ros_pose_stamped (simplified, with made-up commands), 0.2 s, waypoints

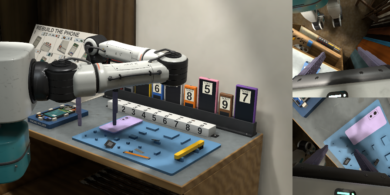R 351 -306 65, 1 1 -100, 8 -100 0, 103. L 337 159 181, 0 0 -100, 0 100 0, 128. Camera -1168 -424 639, 95 -3 -31, -3 -100 1
right_pose: {position: {x: 0.3505, y: -0.3056, z: 0.0653}, orientation: {x: -0.999, y: -0.040, z: -0.006, w: 0.002}}
right_gripper: {position: 0.1032}
left_pose: {position: {x: 0.3373, y: 0.1587, z: 0.1805}, orientation: {x: 0.001, y: -1.000, z: 0.002, w: 0.001}}
left_gripper: {position: 0.1280}

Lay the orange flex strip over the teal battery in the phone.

right_pose: {position: {x: 0.2785, y: -0.3690, z: 0.0647}, orientation: {x: -0.994, y: 0.114, z: -0.002, w: 0.001}}
right_gripper: {position: 0.1039}
left_pose: {position: {x: 0.3373, y: 0.1585, z: 0.1805}, orientation: {x: -0.001, y: -1.000, z: 0.001, w: 0.000}}
